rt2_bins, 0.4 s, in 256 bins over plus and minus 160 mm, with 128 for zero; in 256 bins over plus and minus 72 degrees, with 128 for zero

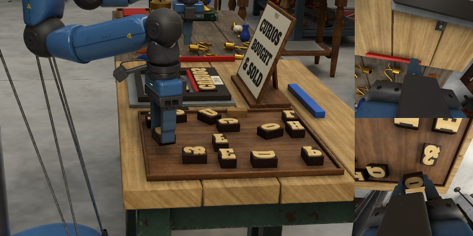R 291 -425 57, 0 0 -100, 14 -99 0, 49. L 520 250 82, 0 0 -100, -99 13 0, 0. Base. Camera 39 -1546 536, 23 90 -36, 97 -24 2

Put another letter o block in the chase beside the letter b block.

0 152 199 141 128 128 158 149 128 128 128 128 128 128 255 128 128 128
